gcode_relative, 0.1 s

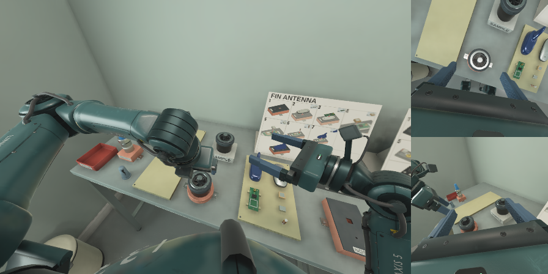R 390 -103 265, 58 79 -19, 81 -59 1, 110. L 350 84 195, 40 -2 -92, -3 -100 0, 100. Base. Camera 113 14 519, 75 12 -65, 16 -99 0

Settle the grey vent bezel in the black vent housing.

T2 G91 G1 X-1.2 Y-0.3 Z1.7
